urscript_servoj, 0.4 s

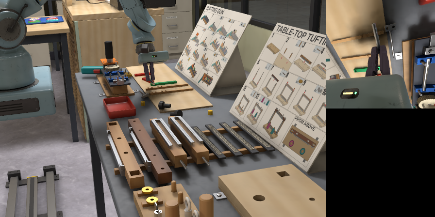R joints -25 49 -7 110 -42 40 -52, 516 84 810, 0 -41 -91, -100 1 0, 6. Torso joints 522. Base. Camera 177 -1373 1218, 24 91 -33, 96 -27 -4
servoj([-0.4340, 0.8526, -0.1252, 1.9169, -0.7285, 0.6922, -0.9008])
rq_move(234)
set_torso([0.522])
set_base([0.000, 0.000, 0.0000])

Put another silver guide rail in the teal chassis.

servoj([-0.5812, 0.6880, -0.0988, 2.0878, -0.7109, 0.7497, -0.7971])
rq_move(255)
